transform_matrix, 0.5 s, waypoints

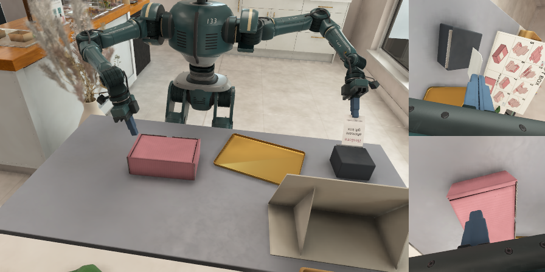R 543 -146 151, -1 24 -97, -100 -4 0, 0. L 342 643 204, 70 4 -71, 71 4 70, 0. Base. Camera 1355 221 720, -82 -12 -56, -16 99 3
right matrix: 0.043 -0.999 -0.011 0.543 -0.969 -0.045 0.243 -0.146 -0.243 0.000 -0.970 0.151; gripper: 0.000
left matrix: -0.050 0.711 0.702 0.342 0.999 0.036 0.035 0.643 0.000 0.702 -0.712 0.204; gripper: 0.000
base: 0.000 0.000 0.000

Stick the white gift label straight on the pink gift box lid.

right matrix: 0.043 -0.999 -0.012 0.543 -0.969 -0.045 0.243 -0.146 -0.243 0.001 -0.970 0.151
left matrix: -0.044 0.672 0.739 0.448 0.999 0.035 0.028 0.481 -0.007 0.740 -0.673 0.210
